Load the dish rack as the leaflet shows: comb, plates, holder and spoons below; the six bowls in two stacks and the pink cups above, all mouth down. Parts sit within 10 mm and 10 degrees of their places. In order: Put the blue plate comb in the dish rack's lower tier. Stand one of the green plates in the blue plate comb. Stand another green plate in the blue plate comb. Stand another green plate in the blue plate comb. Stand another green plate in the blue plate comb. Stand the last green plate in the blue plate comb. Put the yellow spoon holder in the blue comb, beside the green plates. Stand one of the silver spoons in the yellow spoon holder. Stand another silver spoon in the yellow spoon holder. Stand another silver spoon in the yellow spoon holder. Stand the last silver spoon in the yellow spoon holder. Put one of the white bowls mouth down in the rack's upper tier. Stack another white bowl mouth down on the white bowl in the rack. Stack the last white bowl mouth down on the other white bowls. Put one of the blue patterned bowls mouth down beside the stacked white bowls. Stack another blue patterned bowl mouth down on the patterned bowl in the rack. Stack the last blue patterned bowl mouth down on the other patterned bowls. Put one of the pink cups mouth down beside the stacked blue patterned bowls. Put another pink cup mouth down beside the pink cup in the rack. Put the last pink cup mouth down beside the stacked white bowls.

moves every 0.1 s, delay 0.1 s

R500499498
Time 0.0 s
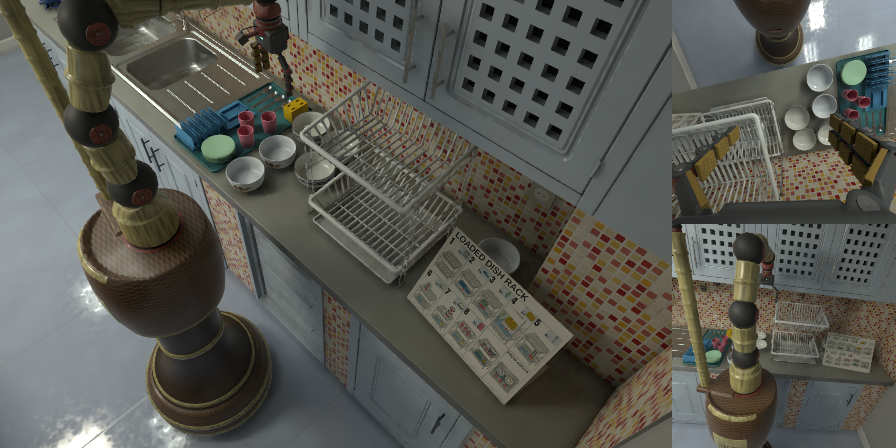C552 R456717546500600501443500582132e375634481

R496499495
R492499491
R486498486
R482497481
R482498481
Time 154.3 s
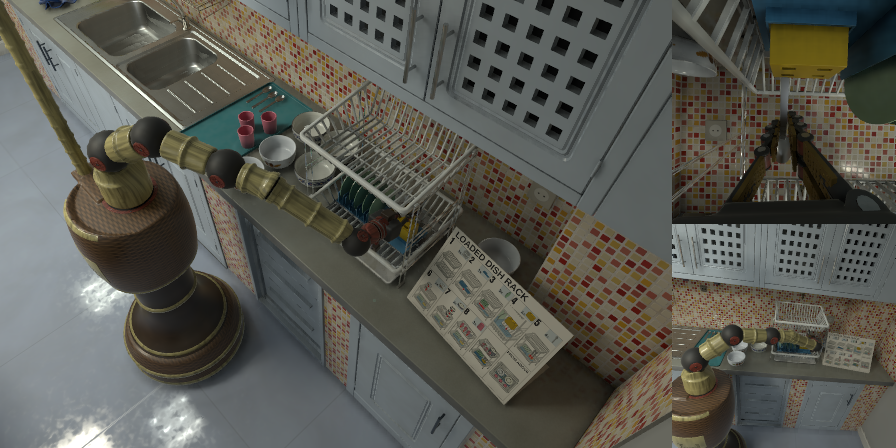C552 R562804506569526568429507570013e422748493

R497497503
hold
hold
hold
hold
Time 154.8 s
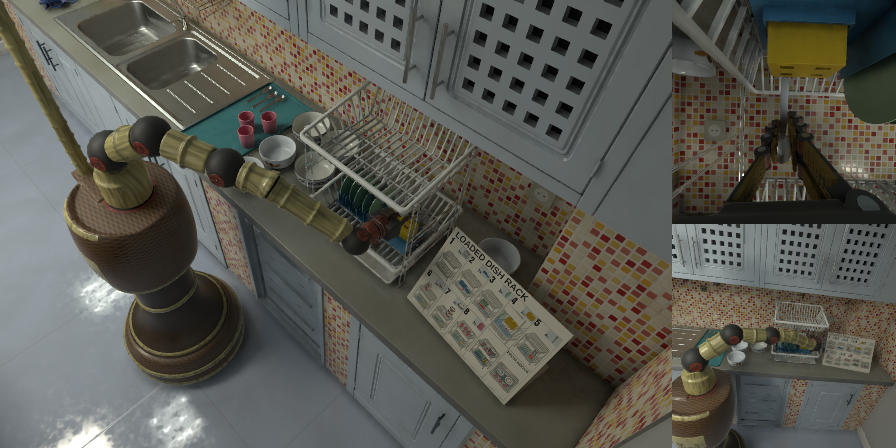C552 R562804507569526568429507570013e421747493

R497502500
R497505500
R496505499
R496502498
hold
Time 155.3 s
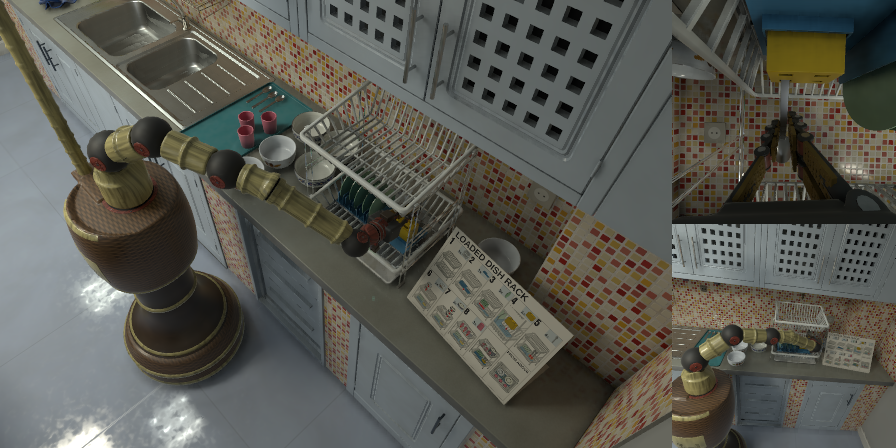C552 R561806507569526568429507570013e422749493

hold
hold
hold
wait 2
R498497499
hold
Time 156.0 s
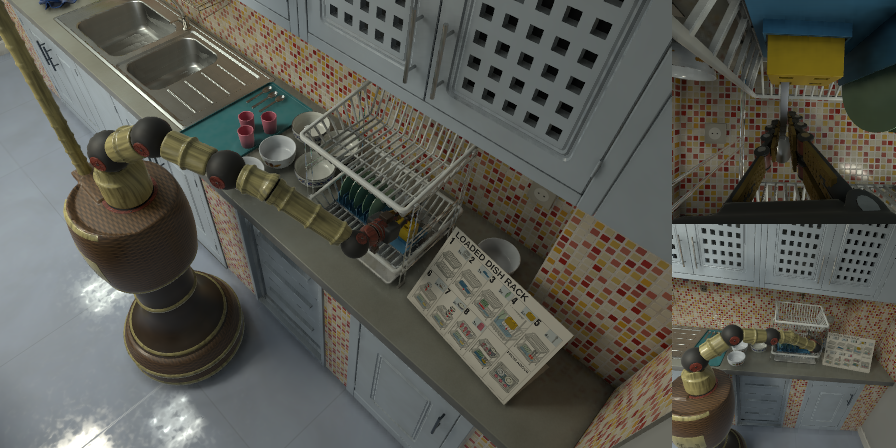C552 R561807507569526568429507570013e421749493

hold
hold
R497505501
R497511501
R498515500
R498513500500500499525
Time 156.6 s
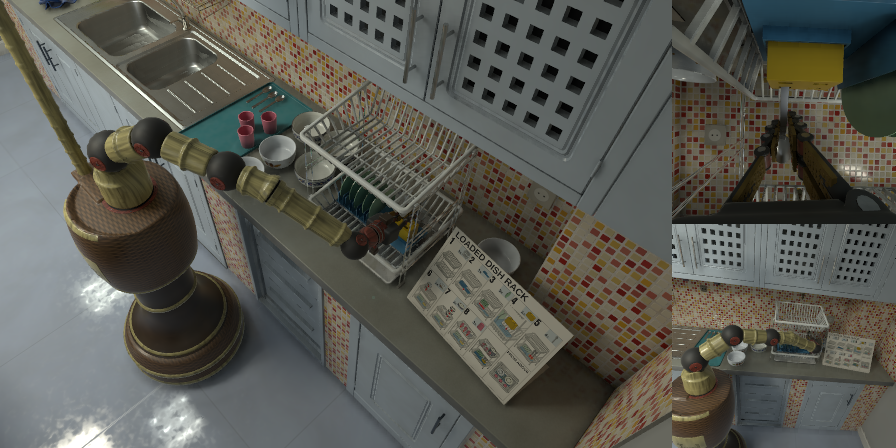C552 R561809506568526568428507570013e422751492

R498507500
hold
hold
hold
hold
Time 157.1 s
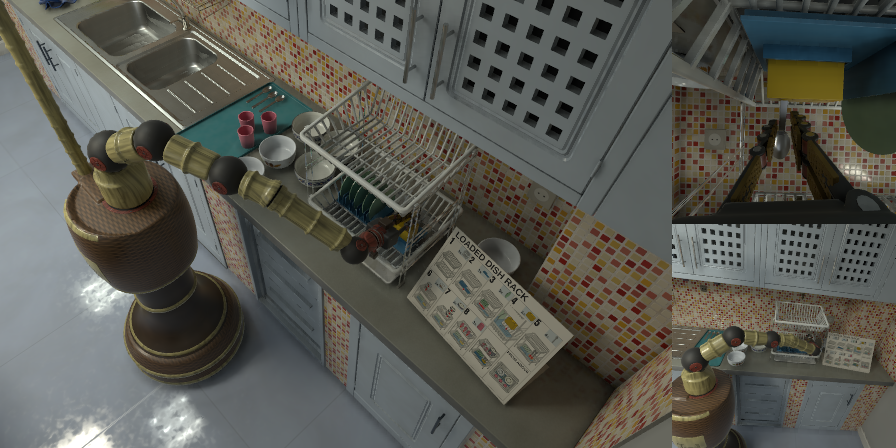C552 R561814506569526568428507569025e422754492

hold
hold
hold
hold
R491493494
R483488486
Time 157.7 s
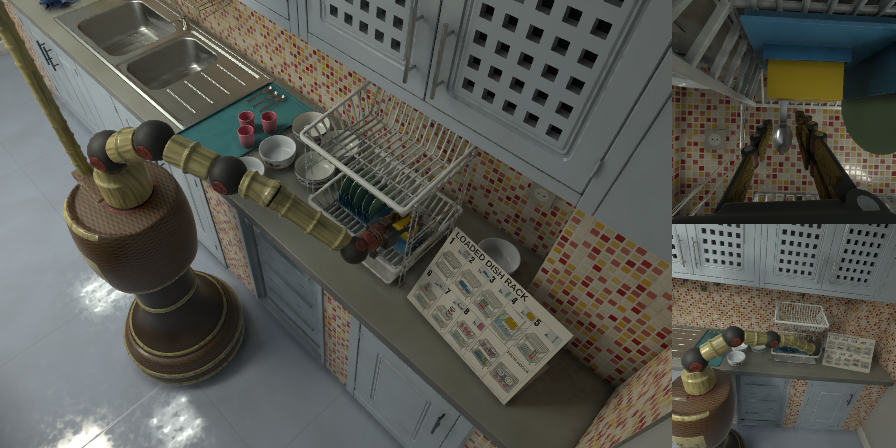C552 R561814506569526568428507569038e422754492

R475478477
R470473474500500501496
R466471475499499501500
R462475480498499503500
R455484494495499506500
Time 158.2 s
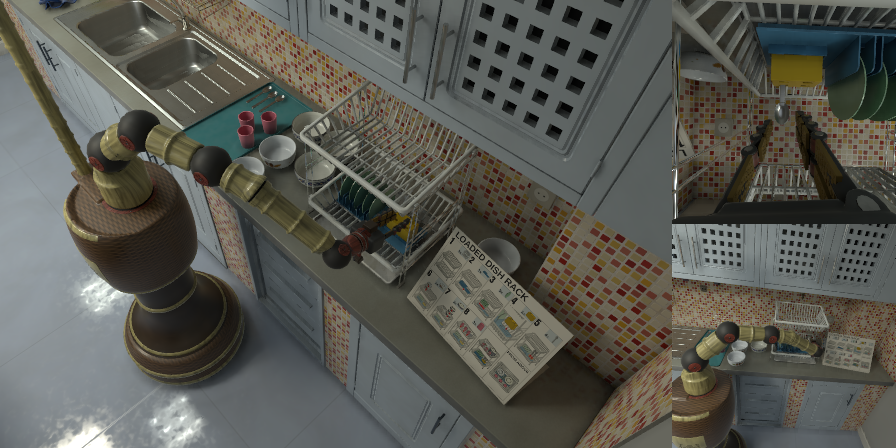C552 R546803494569527567429507570037e414740487

R449492509492498508500
R445497517491497510500
R444499518491498511500
R444500518490498511500
R444501519490498511500
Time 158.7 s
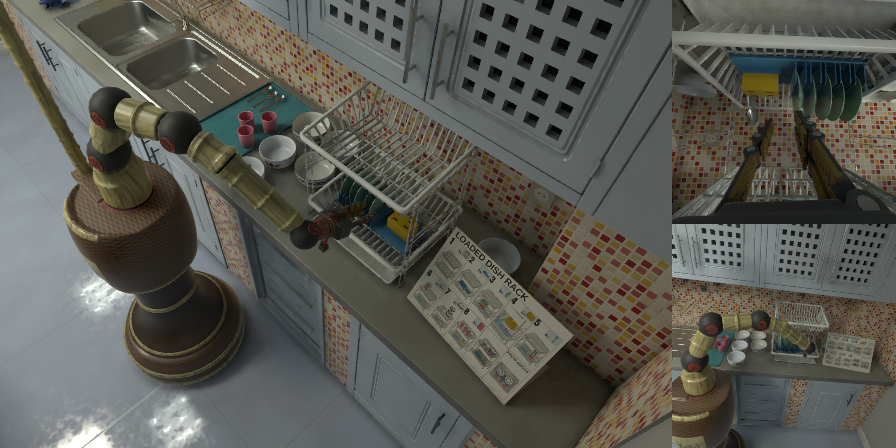C552 R519801499563546563427506568034e398715492

R445502520490498512500
R445503522490498512500
R447503524489498512500
R447504526489499512500
R449504529489499512500
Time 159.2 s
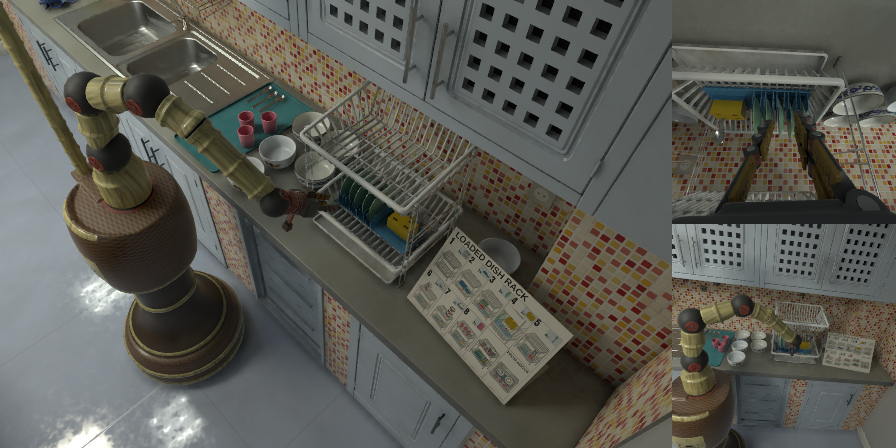C552 R491803510551568553425504566034e380696504

R451505531489500511500
R456506535490500511500
R459506540491501511500
R464505544491501510500
R469505547492501508500
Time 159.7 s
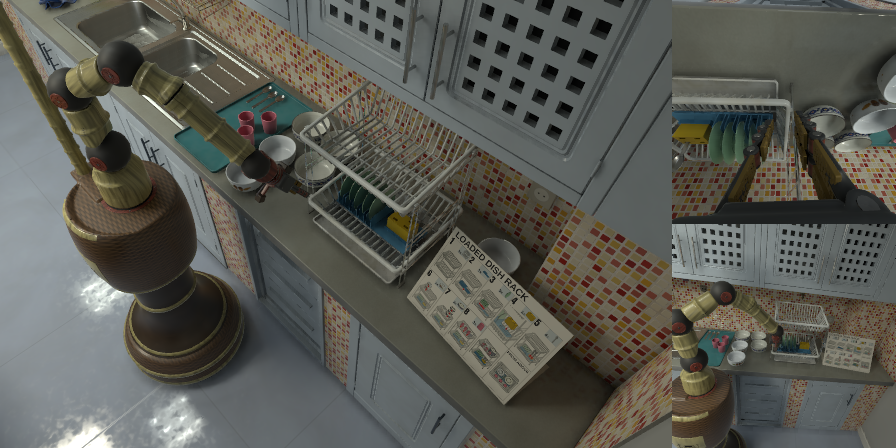C552 R468807528537584538426502567034e365683518

R474504550494501507500
R478503552495501506500
R482501554496500505500
R485501555497500504500
R487500555498500503500
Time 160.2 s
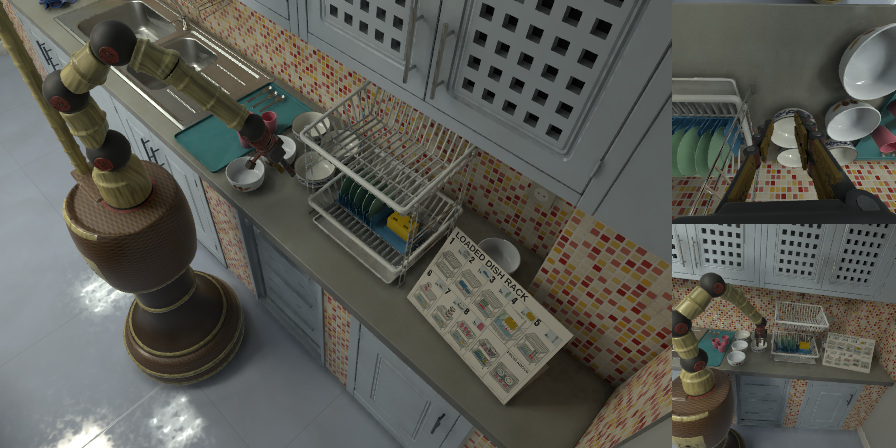C552 R456810556529592528427502569034e360676530

R489499555499500503500
R490498556
R491498556500499502500
R491499556
R492499556500499501500
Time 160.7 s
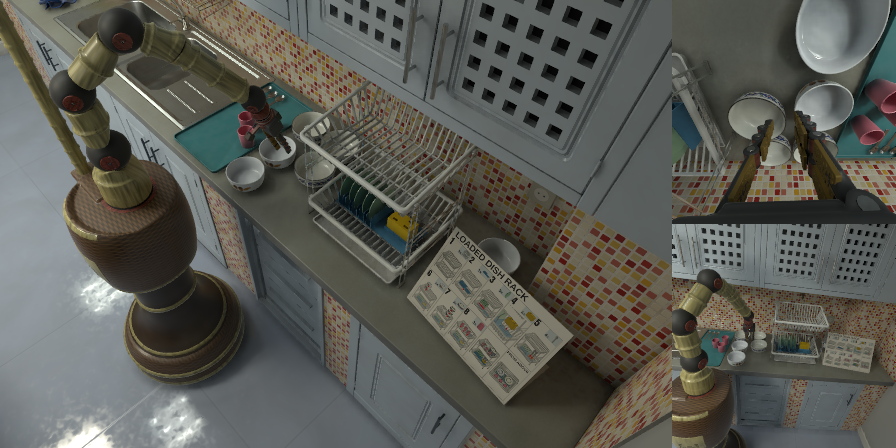C552 R451810582525594525427501569034e362675541

R492500556500499502500
R492500556
R492501556500500502500
R491503555499500502500
R491504555499499502500
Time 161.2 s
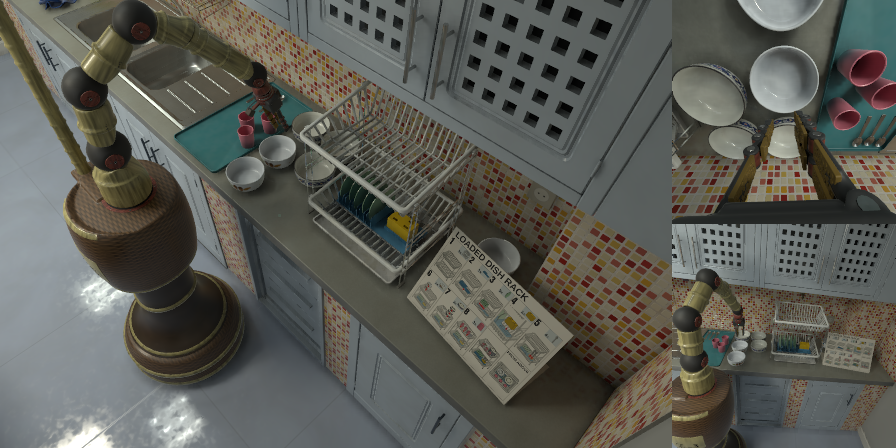C552 R447811616522595523427500568034e366677554

R490506554499499503500
R489507553498500503500
R488510552497500504500
R487512552497500504500
R487515551496501505500
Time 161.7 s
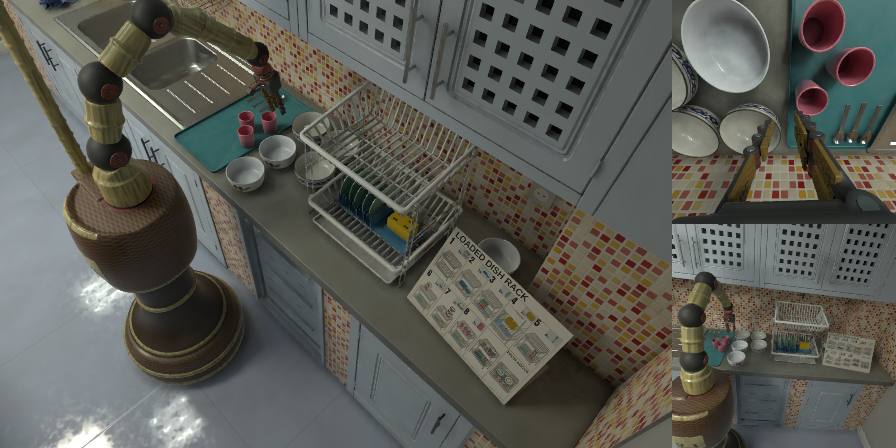C552 R441816645516597518426500568034e371684572

R486517550495501505500
R485520548495501506500
R484522547494502507500
R484524545494502507500
R484526544493502507500
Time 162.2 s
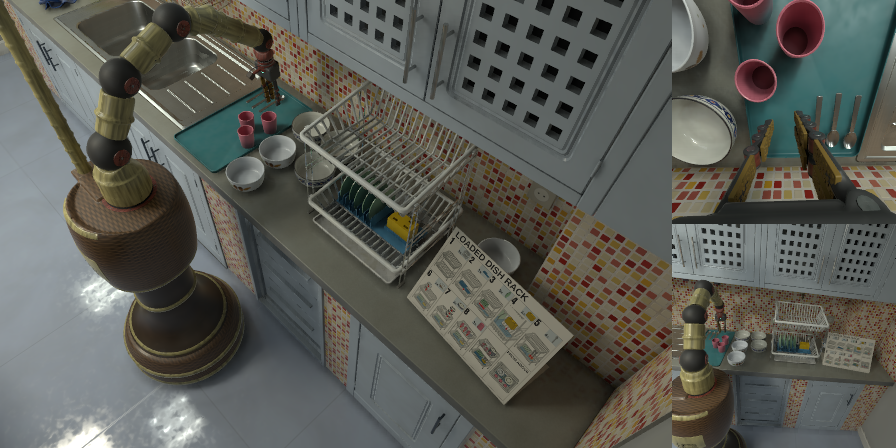C552 R434826669506600507428500570034e376700594

R484526541493502507500
R486522534494502507500
R489516524496502505500
R494507512
hold
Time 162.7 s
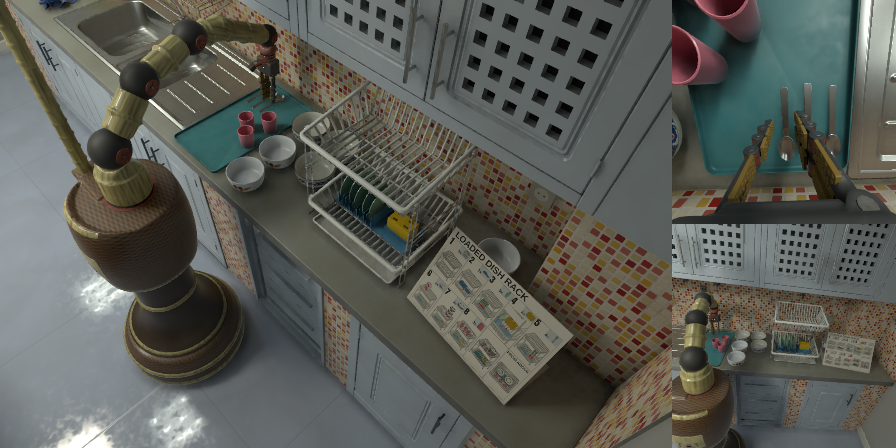C552 R426840690494600493431501572034e379724613

hold
hold
hold
hold
R501499498
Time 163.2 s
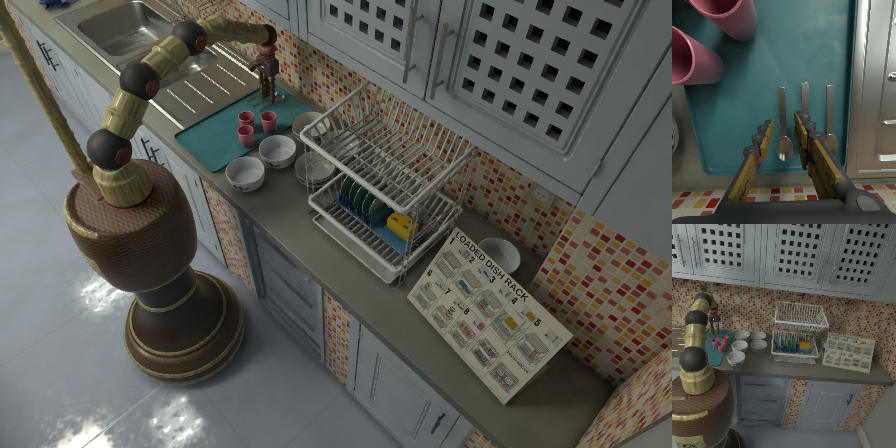C552 R426839691494600494431500572034e379726613

R502499498
hold
R501498498
hold
hold
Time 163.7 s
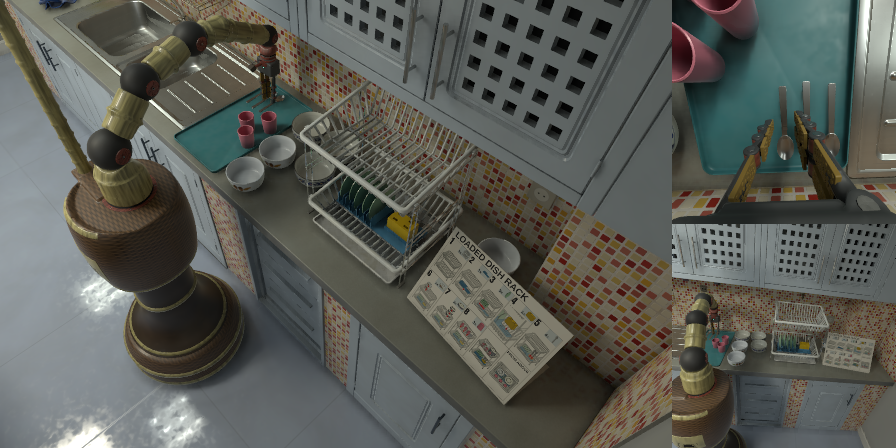C552 R427840691494600494431500572034e380726613

R502504501500500501487
R505510503
R505513503
R504511502
R502509500
